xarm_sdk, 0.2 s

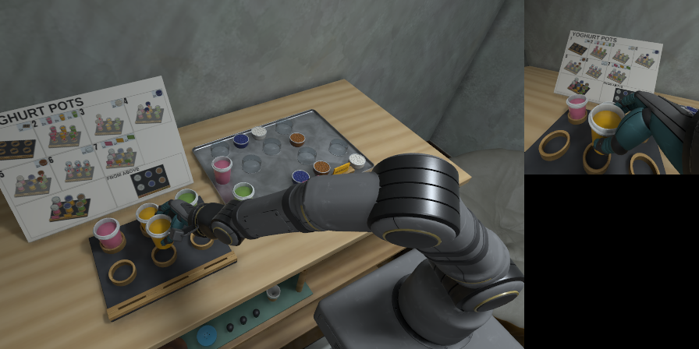R 453 402 115, 16 60 -79, 99 -13 10, 42, tips 12 11 104, 18 66 105, 3 65 105. Base. Camera 6 435 738, 58 -36 -73, -48 -88 5
arm.set_servo_cartesian([453.5, 401.8, 114.6, 172.9, -37.5, 86.9])
arm.set_gripper_position(438)
arm.move_thumb(12.2, 11.4, 104.3)
arm.move_index(18.1, 66.0, 105.2)
arm.move_middle(3.1, 65.1, 105.0)
base.move(0.0, 0.0, 0.0)

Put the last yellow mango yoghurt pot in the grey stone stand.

arm.set_servo_cartesian([451.7, 408.4, 88.9, 173.6, -37.8, 87.9])
arm.set_gripper_position(283)
arm.move_thumb(14.3, 28.5, 101.3)
arm.move_index(17.5, 55.1, 103.4)
arm.move_middle(3.4, 59.4, 103.2)
base.move(0.1, -0.1, 0.0)
